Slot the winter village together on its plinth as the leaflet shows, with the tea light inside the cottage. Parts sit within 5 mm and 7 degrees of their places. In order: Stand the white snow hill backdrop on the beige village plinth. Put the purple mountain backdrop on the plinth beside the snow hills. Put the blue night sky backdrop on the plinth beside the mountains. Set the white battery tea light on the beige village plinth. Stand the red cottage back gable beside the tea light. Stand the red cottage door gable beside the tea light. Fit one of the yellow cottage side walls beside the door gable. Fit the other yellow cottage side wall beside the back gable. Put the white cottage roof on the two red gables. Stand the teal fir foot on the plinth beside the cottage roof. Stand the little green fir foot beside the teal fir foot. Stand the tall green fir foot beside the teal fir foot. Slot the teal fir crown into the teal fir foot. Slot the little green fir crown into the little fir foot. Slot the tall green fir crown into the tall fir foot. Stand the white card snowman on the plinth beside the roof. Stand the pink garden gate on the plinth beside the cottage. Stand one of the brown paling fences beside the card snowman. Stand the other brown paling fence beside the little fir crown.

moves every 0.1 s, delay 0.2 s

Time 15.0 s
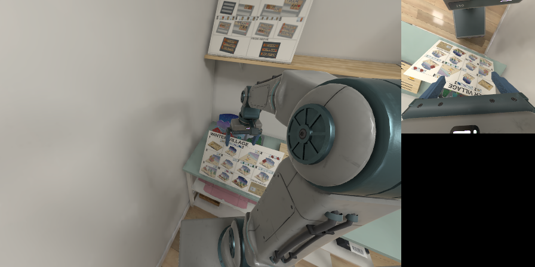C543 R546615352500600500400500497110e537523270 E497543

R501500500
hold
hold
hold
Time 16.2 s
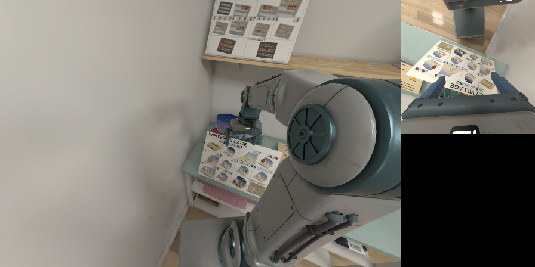C543 R547615352500600500400500497110e538523272 E497543

R501500500 B527499435
B528499432
R501500500 B528499430
B527499432
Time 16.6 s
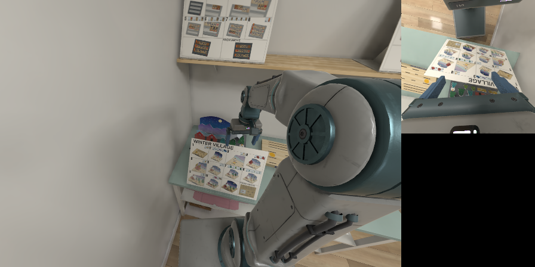C543 R547615352500600500400500497110e538523272 E497543

B524499439
B520499449
B515500461
R499500499 B510500475
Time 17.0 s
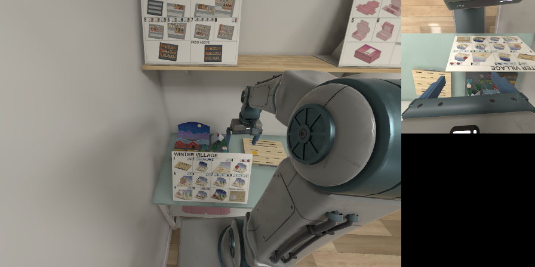C543 R547615351500600500400500497110e538523271 E497543

hold
hold
hold
hold
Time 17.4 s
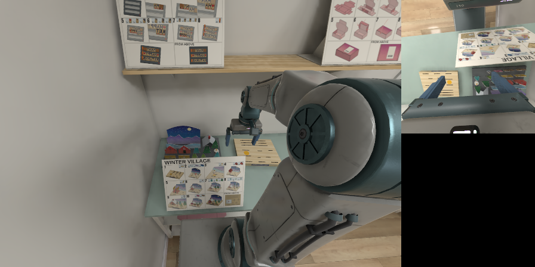C543 R547615351500600500400500497110e537523270 E497543

hold
R490504504500494500460 B500500500
R478508508500487500460
R464514515500480500460
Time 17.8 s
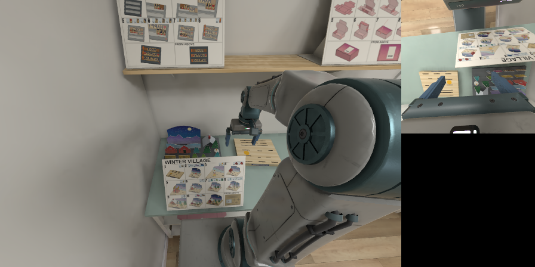C543 R546615352500600500400500496110e537523271 E497543

R455518519500475500460
R452521522500471500460
R453523524500471500487
R456525528500477500500
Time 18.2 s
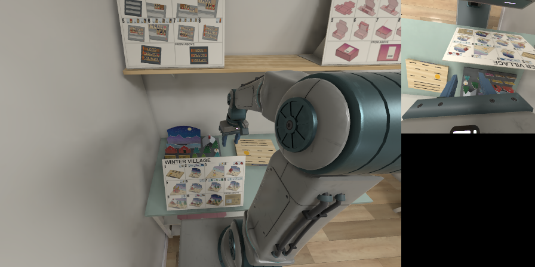C543 R531621358500600499406500467024e535524281 E497543

R459528531500485500500
R464530535500491501500
R469532538501495501500
R471529541501496501500
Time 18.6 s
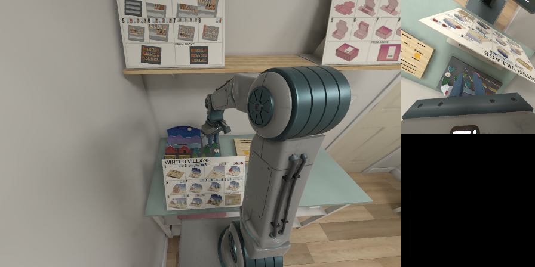C543 R514632370501600499420500441022e531530299 E497543

R470525543501495500500
R468519544501486500500
R466514543501476500500
R464509542500470500500
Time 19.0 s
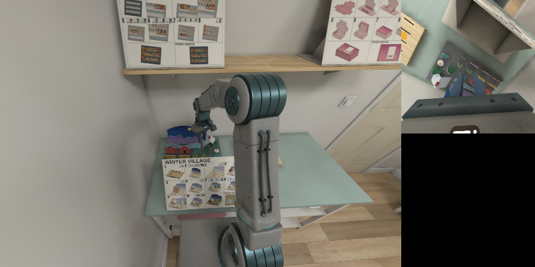C543 R501644387500600499425500434022e525541318 E497543

R461505543500468500500
R460503543501468501500
R460502542501469501500
R463504538501471500500
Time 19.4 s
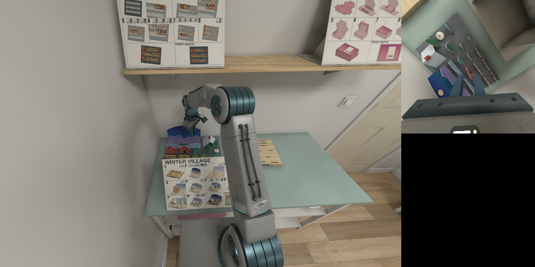C543 R486647405501600499459499409022e520555334 E497543

R468508534501475500500
R480514521501484500500
R492518509
R498513502
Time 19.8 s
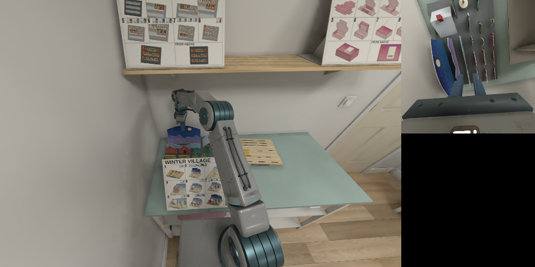C543 R472650420500600499497499400022e512573344 E497543

hold
hold
hold
hold
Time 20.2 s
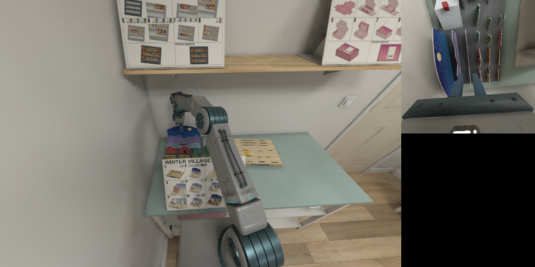C543 R471654421501600500499500400022e511575345 E497543

hold
R500510499
R500520499
R499529499
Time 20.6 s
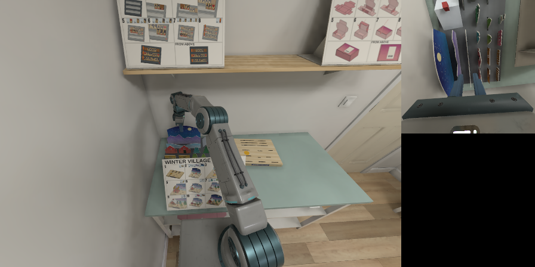C543 R471654421500600500499500400022e511575345 E497543

R499532499
R499535499
R500534500
R500535500
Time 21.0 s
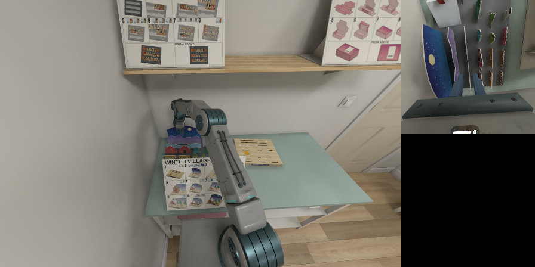C543 R470668420500600500499500400022e510580348 E497543

R500534500
R500534500
R500533500
R500532500
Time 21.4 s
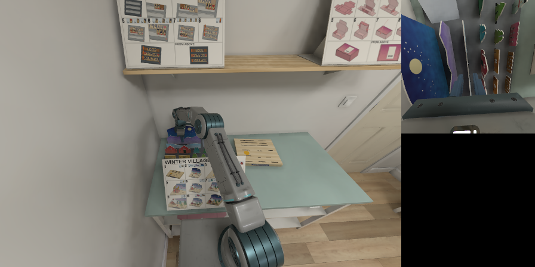C543 R470682420501600500499500400022e509587350 E497543

R500529500
R500523500
R500516500
R500508500
